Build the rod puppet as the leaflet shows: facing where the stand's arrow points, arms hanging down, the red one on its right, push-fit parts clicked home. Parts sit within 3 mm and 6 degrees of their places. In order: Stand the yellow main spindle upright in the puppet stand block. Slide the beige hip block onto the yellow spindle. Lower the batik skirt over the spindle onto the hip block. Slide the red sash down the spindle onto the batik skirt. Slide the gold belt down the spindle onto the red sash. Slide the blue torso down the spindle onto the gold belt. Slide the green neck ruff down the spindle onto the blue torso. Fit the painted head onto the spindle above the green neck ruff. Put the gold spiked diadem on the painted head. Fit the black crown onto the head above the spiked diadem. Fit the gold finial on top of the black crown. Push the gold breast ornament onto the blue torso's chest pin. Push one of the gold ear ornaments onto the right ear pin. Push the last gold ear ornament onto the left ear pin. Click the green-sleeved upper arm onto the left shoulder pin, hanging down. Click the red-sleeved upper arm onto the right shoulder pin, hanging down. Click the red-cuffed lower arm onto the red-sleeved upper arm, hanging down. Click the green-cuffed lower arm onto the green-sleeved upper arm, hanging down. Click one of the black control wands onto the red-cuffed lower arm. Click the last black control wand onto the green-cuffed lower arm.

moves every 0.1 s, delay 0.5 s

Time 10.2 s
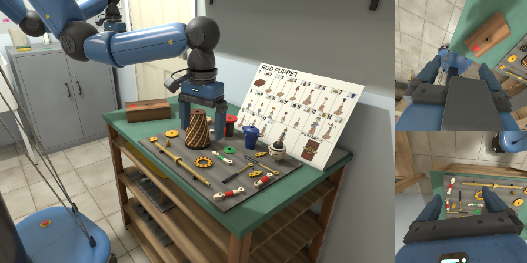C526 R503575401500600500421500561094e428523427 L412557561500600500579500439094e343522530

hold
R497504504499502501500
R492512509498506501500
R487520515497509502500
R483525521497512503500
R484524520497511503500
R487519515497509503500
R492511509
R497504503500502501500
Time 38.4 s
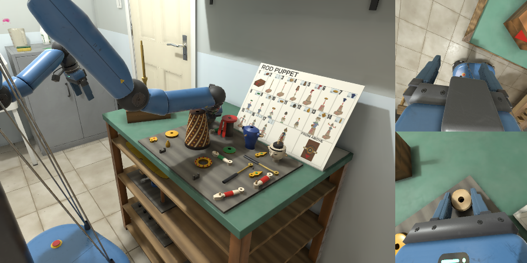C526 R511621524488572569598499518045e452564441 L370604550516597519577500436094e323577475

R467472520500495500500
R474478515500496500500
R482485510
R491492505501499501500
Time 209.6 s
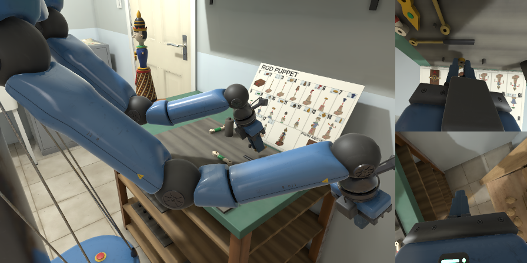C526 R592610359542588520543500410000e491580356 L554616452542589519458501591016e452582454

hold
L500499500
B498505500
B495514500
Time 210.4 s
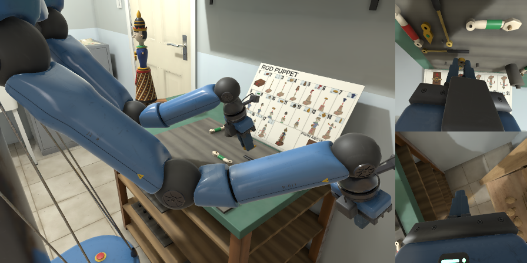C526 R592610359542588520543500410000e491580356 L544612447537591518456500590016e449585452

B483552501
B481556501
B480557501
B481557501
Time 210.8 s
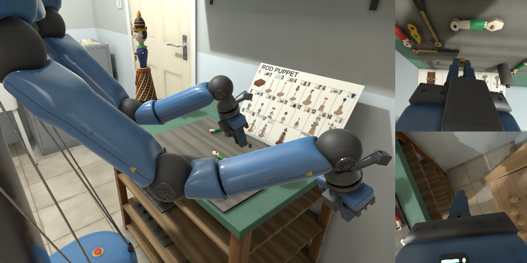C526 R586611367542588521543501410000e484580364 L538612454537591518456500590016e443585460

B481556501
B482553501
B484548501
B486542501
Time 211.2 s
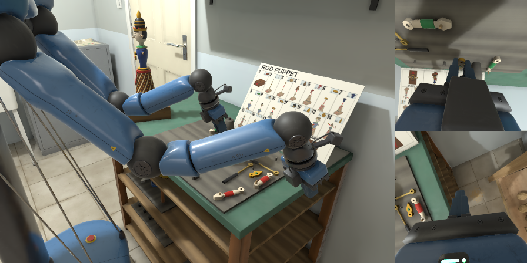C526 R573610384542588521544500410000e470580383 L525612471537591518456500590016e428585480

B488535501
B491526500
B494516500
B498507500
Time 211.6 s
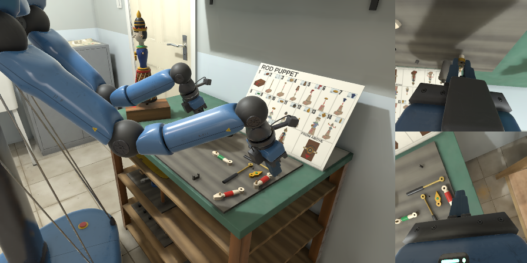C526 R555610408542588521544500410000e454580404 L506612496537591518456500590016e411585500

hold
hold
hold
hold
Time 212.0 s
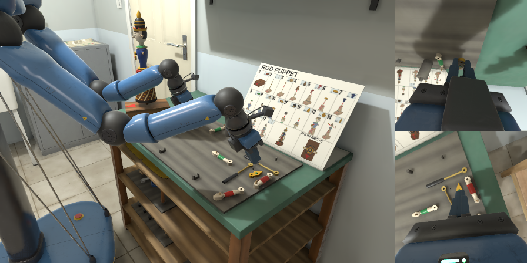C526 R544610422542588521544500410000e443580418 L496612509537591518456500590016e401585514

hold
hold
hold
hold
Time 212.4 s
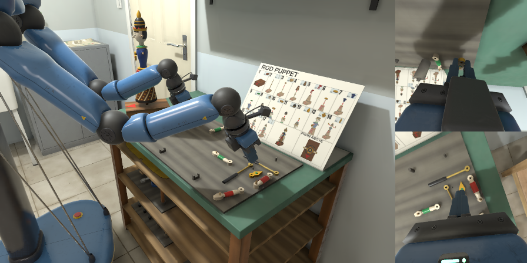C526 R544610423542588521544500410000e442580419 L495612510537591518456500590016e400585515

hold
R499506499500500500529 L507501504500501499500
R499512499 L514504508501501498500
R500515499 L521506512502501497500
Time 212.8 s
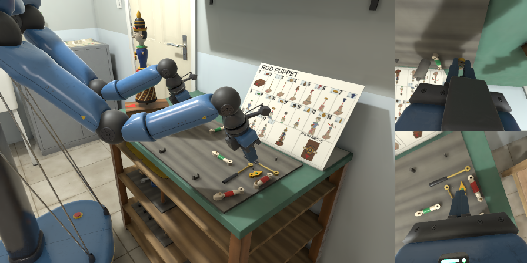C526 R543610423542588521544500410000e442580419 L495612510537591518456500590016e400585515

R501514500 L524507513502502496500
L520505511
R500501501 L514503508501501498500
L507501504
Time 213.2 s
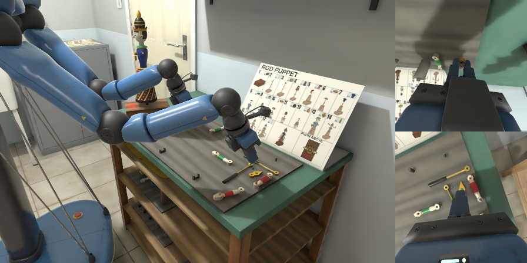C526 R544611423542588521544500410000e442580419 L496612511537591518456500590016e400585515

hold
L500500500500500499500
hold
hold
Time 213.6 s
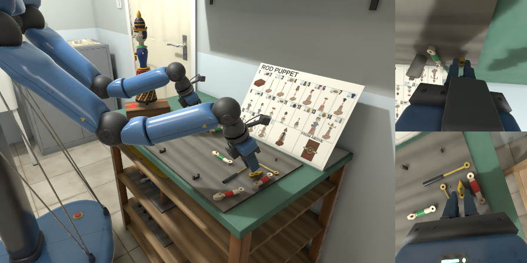C526 R544617423542588521544500410025e441581419 L506615516541589519458500591016e405581517

hold
hold
R501506500500501500500
R503512501
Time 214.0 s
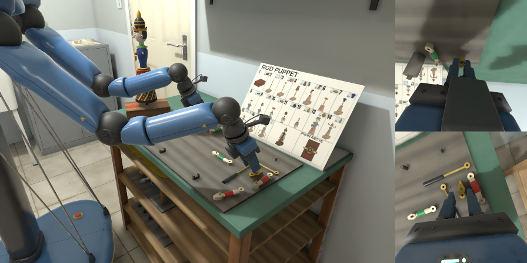C526 R544616423542588521544500410029e441581419 L508616517543588520458500591016e405580518

R503513501
R502510501
R502508501
R501507501 L499499500
R501504501
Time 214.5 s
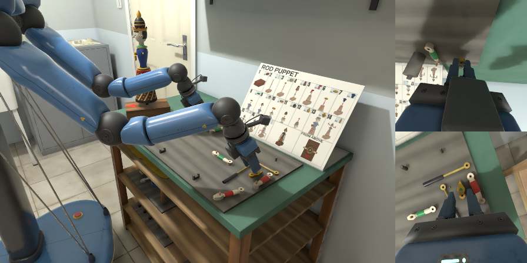C526 R544618423542588521543500410029e441581419 L508616517543588520458500591016e405581518

hold
hold
R499499500500501499471
R499500500
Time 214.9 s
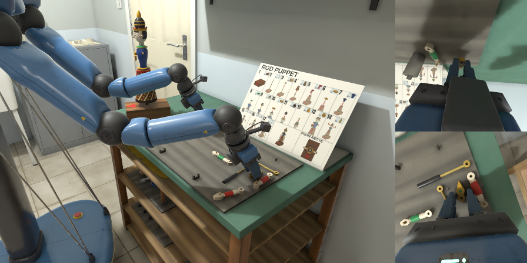C526 R545623423542588520543500410029e442581419 L508616517543588520458500591016e405581518

R500500500500500500500
hold
hold
R499500500
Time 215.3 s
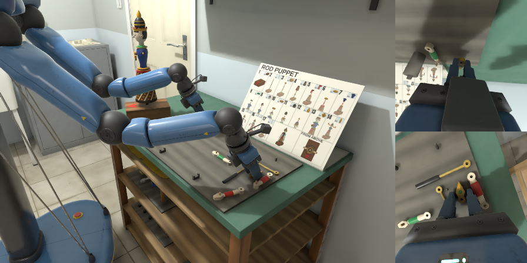C526 R546624424542588520543500410029e442580420 L508616517543588520458500591016e405581518

hold
hold
L496499498499496502500
L491498496499491504500
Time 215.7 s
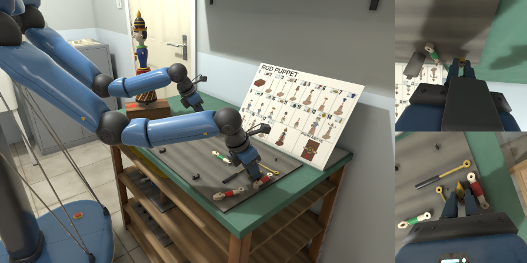C526 R546624423543588520543500410017e442581420 L508616517543588520458500591016e405581518

L486497494499487505500
L483497493498485506500
L482496493497483507500
L483496492496482507500
L483497492496482507500
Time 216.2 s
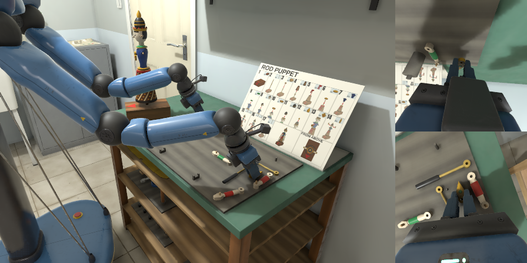C526 R546624423543588520543500410016e441581420 L507616517542588520457500590016e405580517

L485498492497483507500
L488499492497483507500
L491500493497482506500
L492501493497482506500
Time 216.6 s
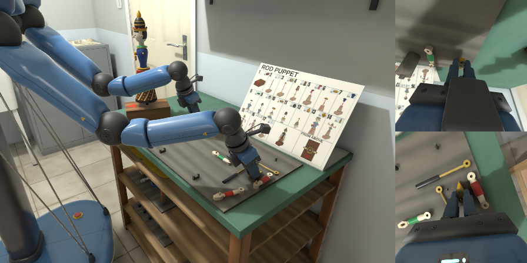C526 R546624423543588520543500410016e441581420 L500614514528592525437498578016e407578514

L493501493497483506500
L495500494497486505500
L495500495497489504500
L496500496498491503500
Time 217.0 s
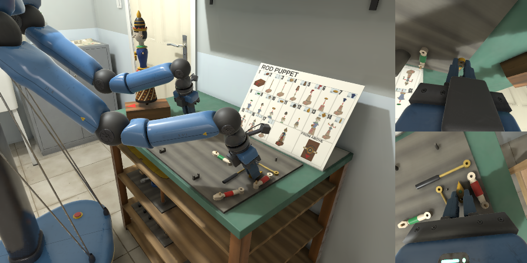C526 R546624423543588520543500410016e441581420 L494614510512596526419494558016e410573512

L497500496498491502500
L497500496498491502500
L496501496498491503500
L496500496497491502500
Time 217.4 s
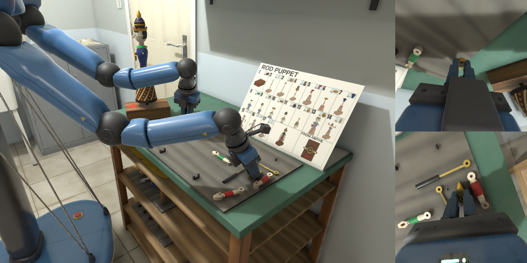C526 R546624423543588520543500410016e441581420 L491614508498597524408489538016e415567511

L497499496497491502500
L497500496498491502500
L497500496497491502500
L496500496497490502500
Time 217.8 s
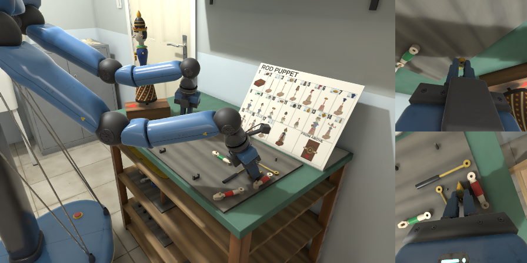C526 R546624423543588520543500410016e441581420 L489614506490598519404486523016e417563511

L497500496497490502500
L497500495497491502500
L497500495497491502500
L497500495497491502500
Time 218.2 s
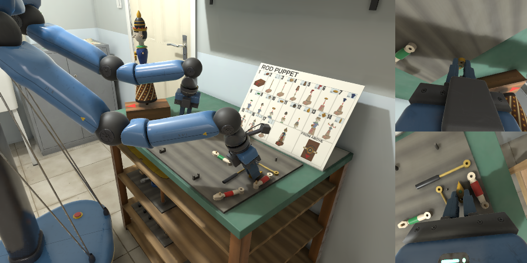C526 R546624423543588520543500410016e441581420 L488614504485598514402483511016e418561512

L497500496497491502500
L497500496497491501500
L497500495497491501500
L497500495497490502500
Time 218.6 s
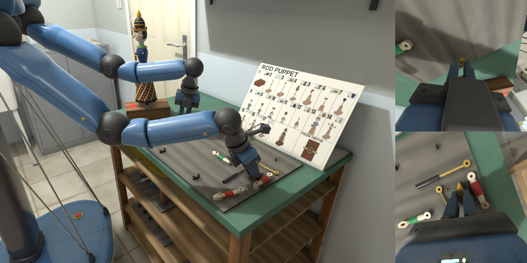C526 R546624423543588520543500410016e441581420 L486615502480598507402480498016e419559513

L497500496497490502500
L498500496497491501500
L498500495497491501500
L498500495496490501500
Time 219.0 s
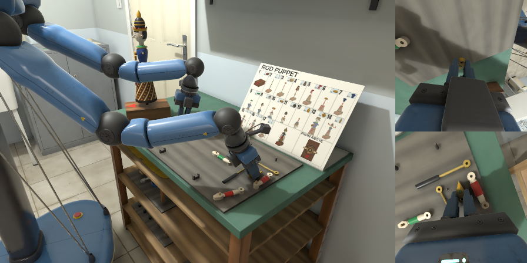C526 R546624423543588520543500410016e441581420 L485615500477597499404477483016e419560514

L497501495496490500500
L497501495497491500500
L498500496497491501500
L498500496497490501500
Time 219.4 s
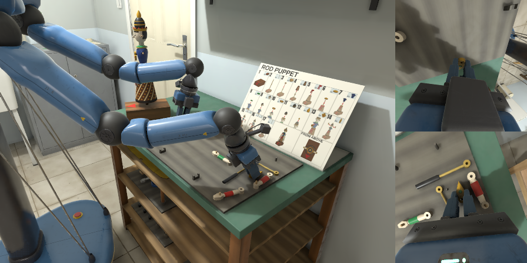C526 R546624423543588520543500410016e441581420 L484615498476597491408474471016e419561515

L498499495496490500500
L496499493496491501500
L494500492495491501500
L494500491495491501500
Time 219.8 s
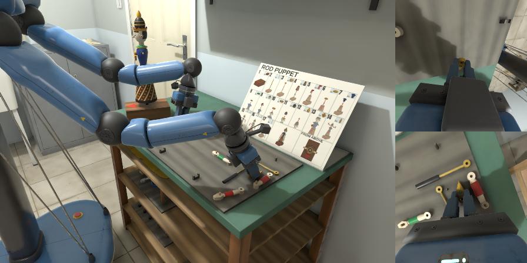C526 R546624423543588520543500410016e441581420 L483615495477596483413472459016e417565517

L494500491495491501500
L493499491494491501500
L492499490494492501500
L492500490494492500500
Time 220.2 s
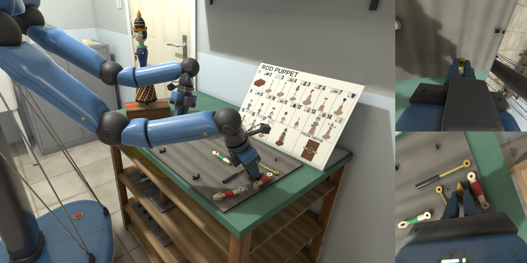C526 R546624423543588520543500410016e441581420 L482615493479594474421468448016e415568518

L493499489494491500500
L493499489493491500500
L493499490493491500500
L493500490494491501500
